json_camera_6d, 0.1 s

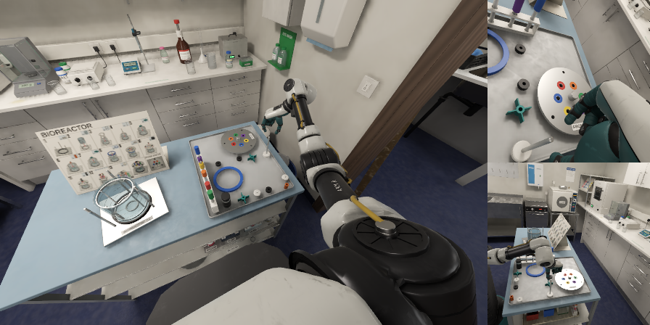R 130 -155 787, 0 64 77, -95 -23 19, 25, tips 15 18 125, 15 72 125, 6 44 74, -10 40 66, -21 39 59. Base. Head -25 50. Camera 688, 0 -64 -77
{"arm": {"position": [0.130, -0.155, 0.787], "rotation": [-0.302, 0.733, -0.610, -0.953, -0.233, 0.192], "gripper": 0.025, "thumb": [0.015, 0.018, 0.125], "index": [0.015, 0.072, 0.125], "middle": [0.006, 0.044, 0.074], "ring": [-0.010, 0.040, 0.066], "little": [-0.021, 0.039, 0.059]}, "base": [0.000, 0.000, 0.000], "head": [-0.437, 0.871]}

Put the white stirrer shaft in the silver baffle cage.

{"arm": {"position": [0.130, -0.154, 0.787], "rotation": [-0.300, 0.733, -0.610, -0.954, -0.232, 0.191], "gripper": 0.021, "thumb": [0.015, 0.023, 0.123], "index": [0.016, 0.064, 0.124], "middle": [0.006, 0.044, 0.073], "ring": [-0.010, 0.040, 0.065], "little": [-0.021, 0.039, 0.059]}, "base": [0.000, 0.000, 0.000], "head": [-0.435, 0.872]}
